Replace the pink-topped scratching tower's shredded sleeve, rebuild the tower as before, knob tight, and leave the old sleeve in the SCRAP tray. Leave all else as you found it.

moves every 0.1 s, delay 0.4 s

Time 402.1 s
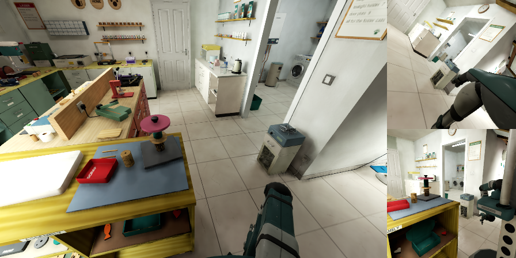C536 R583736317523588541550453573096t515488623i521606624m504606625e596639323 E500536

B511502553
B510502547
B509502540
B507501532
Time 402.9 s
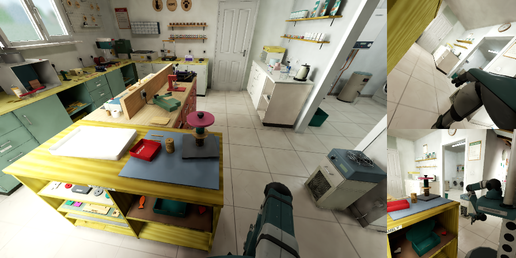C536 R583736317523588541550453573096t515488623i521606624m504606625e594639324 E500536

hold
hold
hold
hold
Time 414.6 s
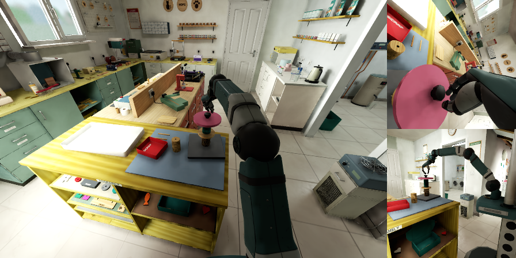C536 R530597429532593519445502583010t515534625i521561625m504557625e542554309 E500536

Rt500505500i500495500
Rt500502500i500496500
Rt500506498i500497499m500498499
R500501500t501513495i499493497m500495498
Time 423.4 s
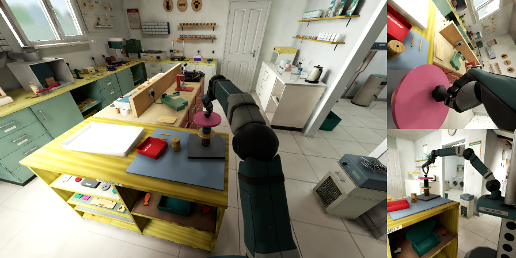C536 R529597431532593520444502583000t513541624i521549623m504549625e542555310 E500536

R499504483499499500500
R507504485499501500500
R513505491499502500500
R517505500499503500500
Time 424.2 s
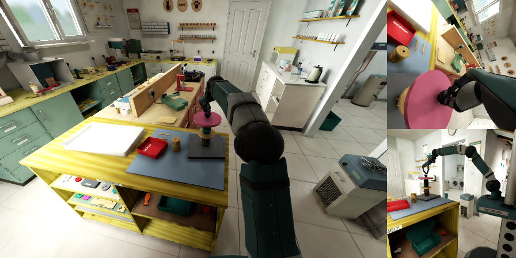C536 R528597426532593520444501583000t513541623i521552624m504550625e542551306 E500536

R487504510500498500500
R483504502500497500500i501504502
R484504493500497500500
R490504486t500503499i501504502
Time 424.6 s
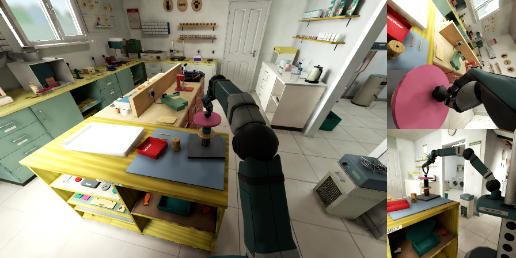C536 R529597431532593519445502583000t513541623i521549623m504549625e542555310 E500536

R500504484t501510497i500499500m501497498
R507503487t502517494i499493497m501495497
R507498492499501500500t503519493i499491496m501494497
R504493498i499491496m500494497
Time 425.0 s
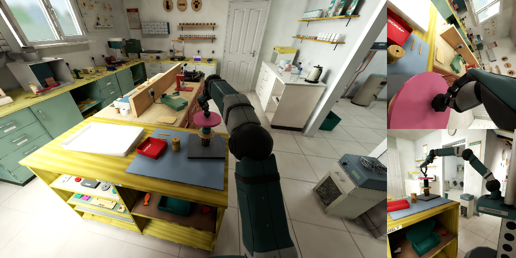C536 R523597430531593521442501581000t513541623i521550624m504549625e540556312 E500536

R502492500
Rt503516493
Rt502509497i499495499m500496498
Rt501500500i499501501m500499500
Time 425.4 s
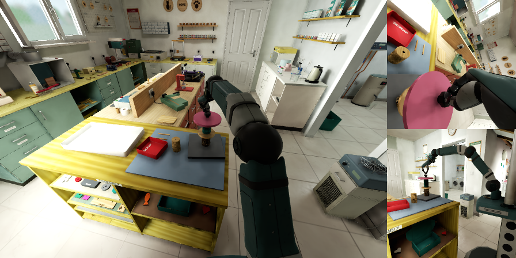C536 R525597426531593520442501582000t514545623i522551624m505550625e541552306 E500536

R500499500t501499500i500501501m500500499
R500494500t500491501i500508501m500508501
R500489501500501501500t500476502i501521502m499523502
R500489502499504503500t500467501i500526501m500532502
R501493503497509507500t500471500i499526499m501522499
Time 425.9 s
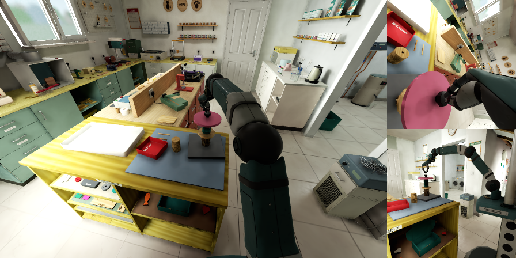C536 R525595426531593520443502582000t514545623i522552625m503550625e541552306 E500536

R502498506496516512500t500483499m501515498
R502502508495521516500i499508499
R502506508495523517500t501498500
R503507507495522516500t501500500
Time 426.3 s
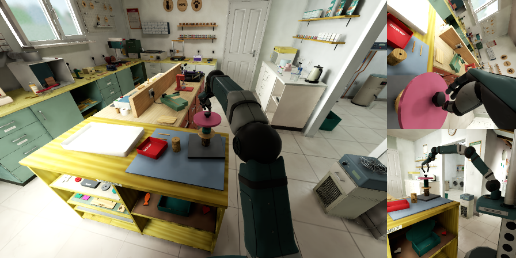C536 R525591426530594519445501583029t514525625i523570627m503569627e541552307 E500536

R503505504496517512500t501501500i500499500
R502504503497512508500
R501502501499506504500
hold
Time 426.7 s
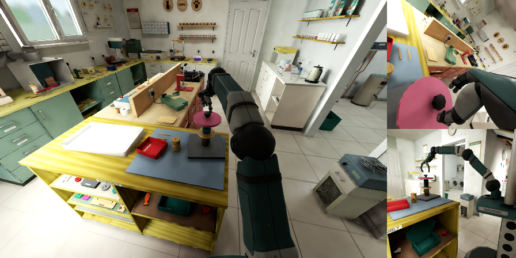C536 R525592428513599506470498595061t514508624i521585626m504584626e542557312 E500536

hold
hold
hold
R500503500t500505500i500495500m500495500
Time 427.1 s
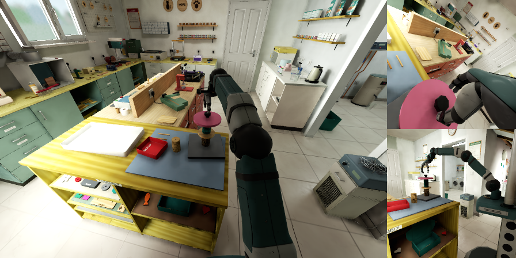C536 R525594429500600500489500599060t515509624i521584626m504584626e542559314 E500536

R500507500
R500511500t500505500i500495500m500495500
R500514500t500504500i500495500m500495500
R500513500t500504500i500495500m500495500
R500509500t500504500i500495500m500494500
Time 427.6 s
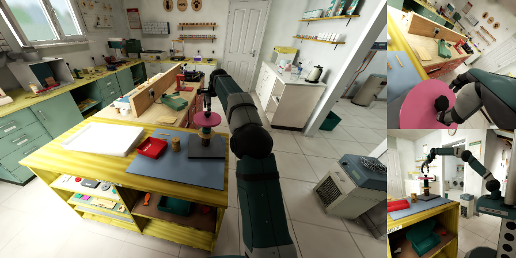C536 R525594429500600500489500599059t515510624i521584626m504584626e542559314 E500536

R500505500t500504500i500495500m500494500
Rt500504500i500494500m500494500
Rt500504500i500494500m500494500
Rt500504500i500494500m500494500
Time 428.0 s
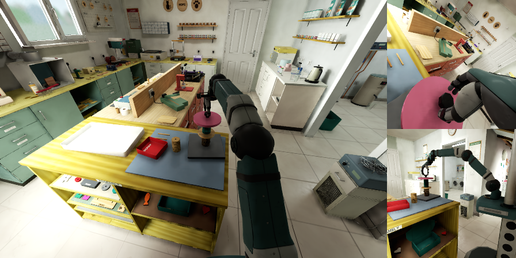C536 R525600429500600500489500599045t515516624i521576626m504576626e542558313 E500536

Rt500499500i500494500m500499500
Rt500503499i500498499m500499499
Rt501509499i500496499m500497499
Rt501514498i499494498m500495499
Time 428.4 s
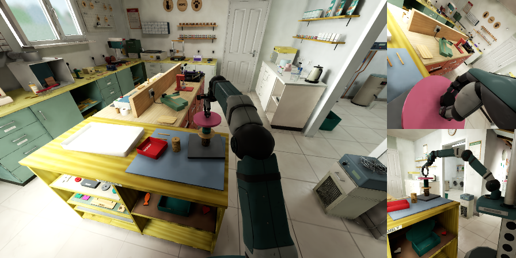C536 R525601429500600500489500599036t515519624i521570626m504570626e542558313 E500536

Rt501515497i499492498m500495498
Rt501515497i499490498m501494498
R500499500
R500495500
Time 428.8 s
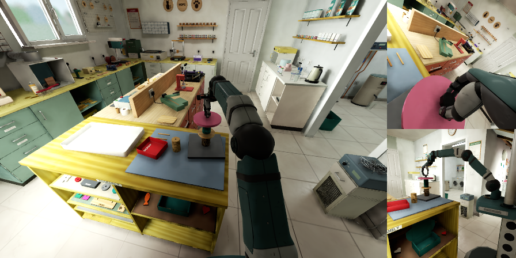C536 R525601429500600500489500599034t515519624i521568625m504569625e542558313 E500536

R500492500
R500490500
R500490499
hold
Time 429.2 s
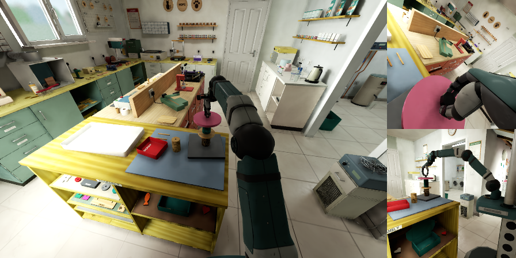C536 R525601429500600500489500599032t515521624i521568626m504568625e542558313 E500536

R500498500
hold
hold
hold
